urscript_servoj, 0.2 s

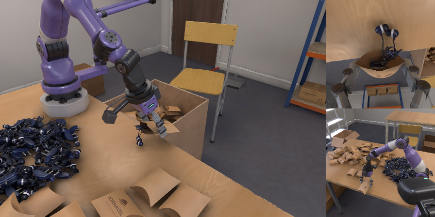R joints 3 32 99 -26 44 -66, 353 72 800, 5 31 -95, -99 14 0, 67. Camera 715 -288 1171, -58 63 -52, 73 68 1
servoj([0.0460, 0.5549, 1.7362, -0.4497, 0.7621, -1.1452])
rq_move(47)

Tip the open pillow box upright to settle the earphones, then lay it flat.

servoj([0.0516, 0.5435, 1.7531, -0.4629, 0.8019, -1.2711])
rq_move(54)
